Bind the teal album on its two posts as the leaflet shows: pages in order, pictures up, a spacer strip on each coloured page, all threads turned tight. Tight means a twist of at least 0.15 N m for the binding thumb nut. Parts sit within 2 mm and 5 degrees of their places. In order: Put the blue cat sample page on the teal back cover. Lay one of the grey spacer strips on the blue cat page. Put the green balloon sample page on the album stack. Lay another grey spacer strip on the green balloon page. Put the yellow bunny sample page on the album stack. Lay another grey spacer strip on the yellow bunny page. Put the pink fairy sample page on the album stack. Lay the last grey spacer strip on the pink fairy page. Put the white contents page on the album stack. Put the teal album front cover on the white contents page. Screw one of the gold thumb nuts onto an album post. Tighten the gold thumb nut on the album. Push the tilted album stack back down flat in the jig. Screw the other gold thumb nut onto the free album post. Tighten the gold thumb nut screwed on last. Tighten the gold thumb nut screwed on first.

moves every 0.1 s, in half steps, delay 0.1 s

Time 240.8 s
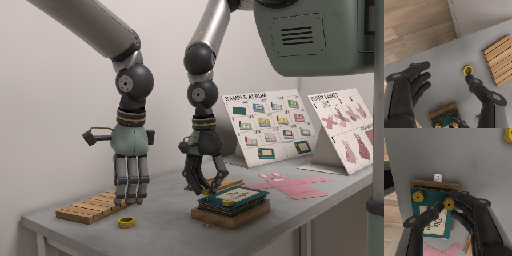C508 R504573509500600500416500554018t500484644i523511645m500520648r477510645e525450558 L460562474482598513460481590070t500544645i523457647m500457647r477457647e441459406

R503502500t500504499i500501501
Rt500503500m500492498
Ri500501500
Rt500503499r500501501
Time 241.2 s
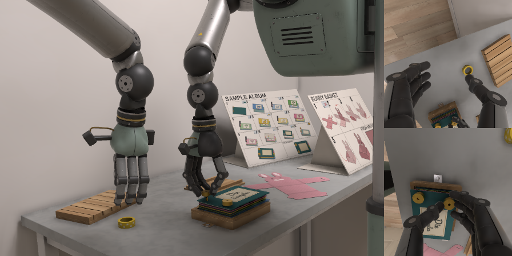C508 R504574509500600500416500554019t500483645i523512646m500520648r477511645e525450558 L460562474482598513460481590070t500544645i523457647m500457647r477457647e441459406

Rt500503499i500502500m500493498r500502501
Rt500502499m500494498
hold
Rt500502499m500495498r500501500
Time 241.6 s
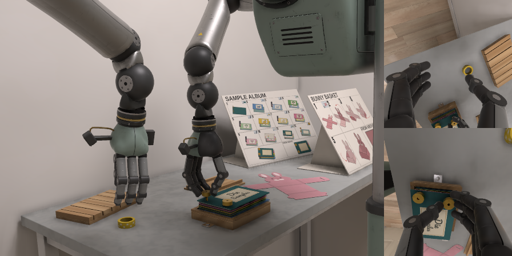C508 R504574509500600500416500554020t500482645i523514646m500519647r477513646e525450558 L460562474482598513460481590070t500544645i523457647m500457647r477457647e441459406

hold
Rt500504498m500494498
Rt500506498i500499500m500493498r500499500
R503500500t500508498i500498500m500492498r500498500
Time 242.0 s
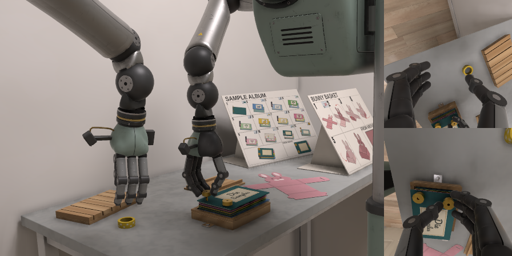C508 R504574509500600500416500554019t500482645i523514646m500519647r477513646e525450558 L460562474482598513460481590070t500544645i523457647m500457647r477457647e441459406

R503502500t500509497r500497499
R503502500501502501500t500508497i500498499m500491497
R503502500t500505498i500500499m500492498r500499500
R504504499t500503499i500501500m500493498r500501500
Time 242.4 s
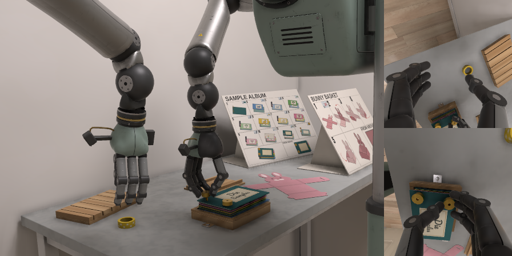C508 R504574509500600500416500555018t500484645i523512645m500520648r477511645e525451558 L460562474482598513460481590070t500544645i523457647m500457647r477457647e441459406

R503504500t500502500i500502501r500502501
R503506500m500493498
R503508500t500502499
Rt500502499i500501500m500494498r500501500
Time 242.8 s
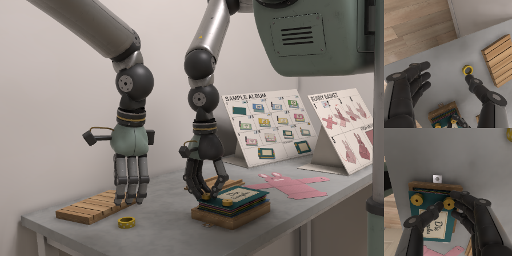C508 R504576509500600500416500555019t500483645i523513646m500520648r477512646e524452558 L460562474482598513460481590070t500544645i523457647m500457647r477457647e441459406

R503502500r500501500
Ri500501500m500495499
Rt500504499m500493498
Rt500506498i500499500m500492498r500499500
Rt500507498i500498500
R503500500500504500500
R501500499500542500500t500506498m500493498
R500502497500586500500t500505499
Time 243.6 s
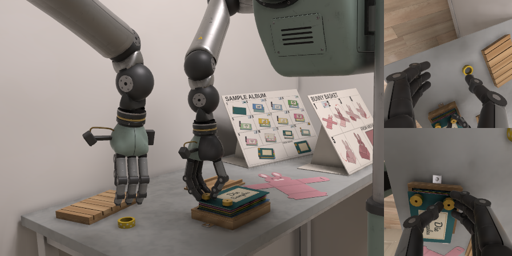C508 R504576509500600501417499556019t500483645i523513646m500519647r477512646e524452558 L460562474482598513460481590070t500544645i523457647m500457647r477457647e441459406

R500502497500608500500t500504499i500501500m500494499
R500500497500614500500t500503499r500501500
R499500499500612500500t500502499i500502500m500495499
R500502500500612500500e511534515
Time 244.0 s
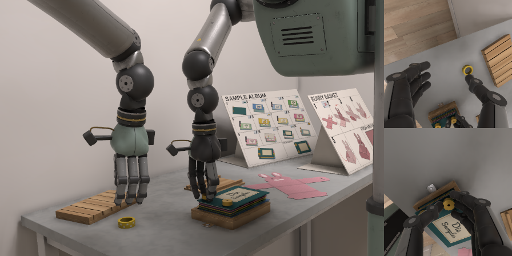C508 R504576508500600500476500597019t500483645i523513646m500519647r477512646e526459562 L460562474482598513460481590070t500544645i523457647m500457647r477457647e441459406

R500502500500614500500r500501500
R500500500500614500500t500504499m500493498
R501500501500614500500t500506498i500498500m500492498r500499500
R501500501501612501500t500507498r500498500
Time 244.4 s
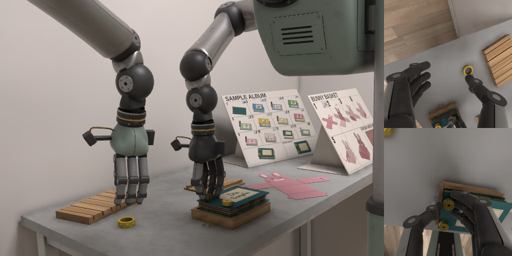C508 R503576508500600500566500575019t500482645i523514646m500519647r477513646e530469566 L460562474482598513460481590070t500544645i523457647m500457647r477457647e441459406

R501500501501612501500i500498499r500498499
R501500501500612500500m500493498
R503500503501610499500t500505498e503508503
R503500503501612499500t500504499i500501501r500501501e499500499
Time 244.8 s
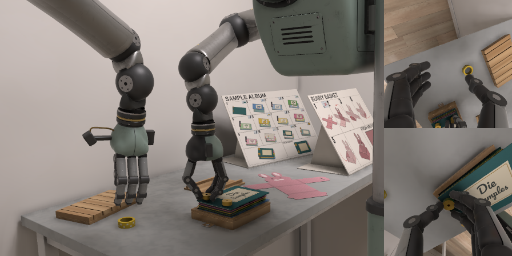C508 R503576509500600500600500500019t500483645i523512645m500519647r477511645e532474568 L460562474482598513460481590070t500544645i523457647m500457647r477457647e441459406

R504500502500612500500m500494499e503502503
R504500502500610500500e501500501
R504500502500610500500i500501500e503504503
R504500502500612500500t500503499r500501500e500500500
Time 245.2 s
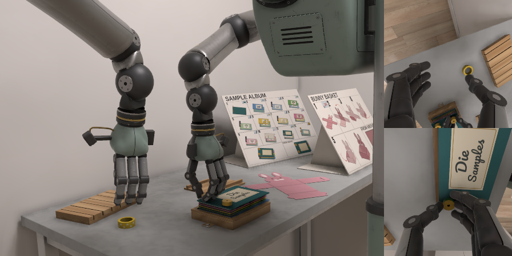C508 R503576509500600500573500432019t500482645i523513646m500519648r477513646e532474568 L460562474482598513460481590070t500544645i523457647m500457647r477457647e441459406

R504500502500612500500i500501500m500495498
R506500500501612499500t500502499i500501500e499500499
R506500500501612499500r500501500e497498497
R504500499500612500500t500503499e497494497
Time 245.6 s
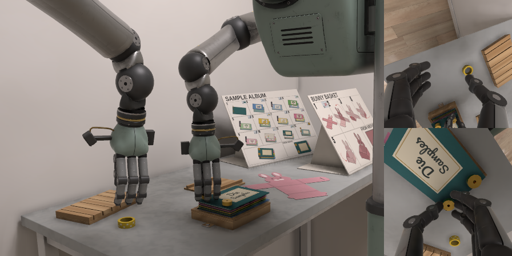C508 R504576509500600500487500401020t500482645i523514646m500519647r477513646e533474568 L460562474482598513460481590070t500544645i523457647m500457647r477457647e441459406

R506500500500612500500t500505499i500499500m500494499r500499500e501500501
R506500500500612500500t500508497i500498499m500493498r500498499e501502501
R504500499500612500500m500492498e500500500
R503500497500610500500t500506498m500493498
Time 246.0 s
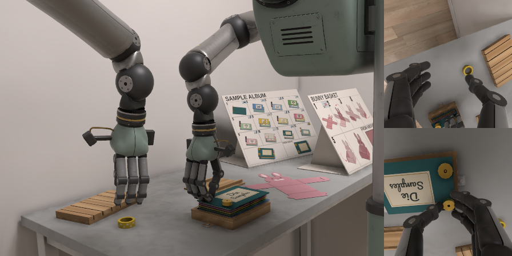C508 R504576509500600500416500445019t500483645i523513646m500519647r477513646e533474568 L460562474482598513460481590070t500544645i523457647m500457647r477457647e441459406

R503500497500610500500t500505498
R503500497500606500500m500492498e500508497
R501500499501570499500t500506498e492488494
Rm500491497
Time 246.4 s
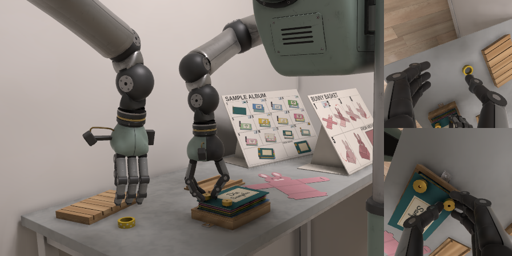C508 R504577509500600500401500515019t500483645i523512645m500520647r477512645e534477569 L460562474482598513460481590070t500544645i523457647m500457647r477457647e441459406

R503498500500504500500t500507498i500499500r500499500
hold
Rt500505498m500493498
R503500500500496500500t500502499m500497499
